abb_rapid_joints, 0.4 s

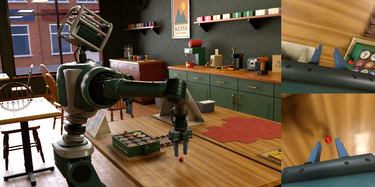R joints 92 49 -122 105 -97 60 -33, 422 -241 45, 0 1 -100, 100 0 0, 40. L joints 109 66 -122 118 -90 74 49, 385 299 151, -1 0 -100, 0 -100 0, 34. Torso joints 434. Base. Camera -385 -1510 621, 42 89 -18, 90 -44 -4
T_ROB_R: MoveAbsJ [91.7,48.7,-122.1,104.8,-97.1,59.7,-32.6], vmax, fine, tool0;
T_ROB_R: g_MoveTo 39.6;
T_ROB_L: MoveAbsJ [108.9,66.2,-122.1,118.1,-89.7,73.8,49.4], vmax, fine, tool0;
T_ROB_L: g_MoveTo 33.8;
Set_torso [434.0];
Set_base [0.0,0.0,0.0];

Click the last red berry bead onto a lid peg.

T_ROB_R: MoveAbsJ [88.2,47.7,-122.4,101.8,-98.2,56.6,-34.1], vmax, fine, tool0;
Set_base [-0.2,0.0,0.0];
